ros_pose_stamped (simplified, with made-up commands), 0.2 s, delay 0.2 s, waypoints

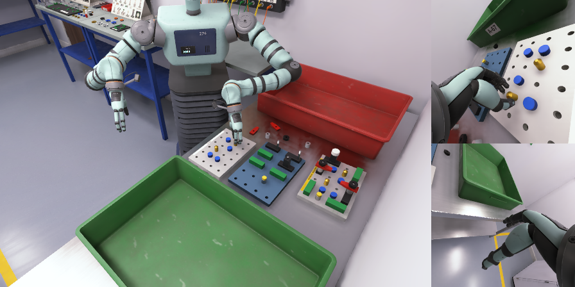R 509 -292 192, 0 0 -100, 100 0 0, 81, tips 13 -10 103, 18 89 104, 3 90 105. L 500 136 50, 1 0 -100, -98 -18 -1, 24, tips 13 -21 104, 20 -58 105, 5 -58 105. Base. Camera 1327 1 783, -74 4 -67, 8 100 -3
right_pose: {position: {x: 0.5085, y: -0.2917, z: 0.1922}, orientation: {x: -0.708, y: -0.706, z: -0.002, w: 0.002}}
right_gripper: {position: 0.0806}
right_thumb: {thumb_x: 0.0127, thumb_y: -0.0104, thumb_z: 0.1033}
right_index: {index_x: 0.0178, index_y: 0.0890, index_z: 0.1043}
right_middle: {middle_x: 0.0034, middle_y: 0.0896, middle_z: 0.1053}
left_pose: {position: {x: 0.4999, y: 0.1359, z: 0.0497}, orientation: {x: -0.770, y: 0.638, z: -0.002, w: 0.003}}
left_gripper: {position: 0.0242}
left_thumb: {thumb_x: 0.0126, thumb_y: -0.0211, thumb_z: 0.1044}
left_index: {index_x: 0.0203, index_y: -0.0576, index_z: 0.1051}
left_middle: {middle_x: 0.0054, middle_y: -0.0583, middle_z: 0.1055}
base: {forward: 0.0000, left: 0.0000, turn_left: 0.000}

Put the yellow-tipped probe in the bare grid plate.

right_pose: {position: {x: 0.5090, y: -0.2925, z: 0.1917}, orientation: {x: -0.707, y: -0.707, z: 0.001, w: 0.000}}
right_thumb: {thumb_x: 0.0126, thumb_y: -0.0103, thumb_z: 0.1033}
left_pose: {position: {x: 0.5462, y: 0.1529, z: 0.0796}, orientation: {x: -0.773, y: 0.634, z: 0.001, w: 0.003}}
left_gripper: {position: 0.0287}
left_thumb: {thumb_x: 0.0126, thumb_y: -0.0184, thumb_z: 0.1044}
left_index: {index_x: 0.0203, index_y: -0.0604, index_z: 0.1051}
left_middle: {middle_x: 0.0054, middle_y: -0.0600, middle_z: 0.1054}
base: {forward: -0.0003, left: 0.0007, turn_left: -0.001}
